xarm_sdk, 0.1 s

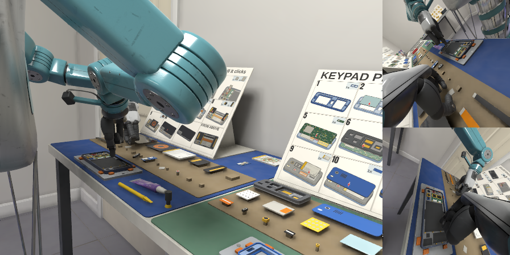R 332 12 41, 0 -1 -100, 57 82 0, 0, tips 22 44 81, 17 48 124, 6 44 74. L 460 177 7, -1 -2 -100, 20 98 -2, 8, tips 17 -30 106, 18 -63 108, 7 -43 74. Base. Camera 24 -680 252, 61 77 -19, 78 -62 4
right.set_servo_cartesian([332.0, 11.7, 40.8, -179.8, 0.3, 145.1])
right.set_gripper_position(0)
right.move_thumb(21.6, 44.4, 80.6)
right.move_index(17.4, 47.7, 124.5)
right.move_middle(6.3, 43.8, 74.3)
left.set_servo_cartesian([460.2, 177.0, 6.7, -179.0, -0.1, 168.6])
left.set_gripper_position(73)
left.move_thumb(17.2, -30.2, 106.3)
left.move_index(17.8, -63.3, 107.6)
left.move_middle(6.6, -43.5, 74.1)
base.move(0.0, 0.0, 0.0)

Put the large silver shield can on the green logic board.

right.move_thumb(21.5, 44.3, 80.6)
right.move_index(17.4, 47.7, 124.8)
right.move_middle(6.1, 44.0, 74.3)
left.set_servo_cartesian([459.5, 176.1, -1.5, -179.1, 0.0, 168.4])
left.set_gripper_position(76)
left.move_thumb(17.2, -30.3, 106.0)
left.move_middle(6.5, -44.1, 74.1)
base.move(-0.1, 0.0, 0.0)
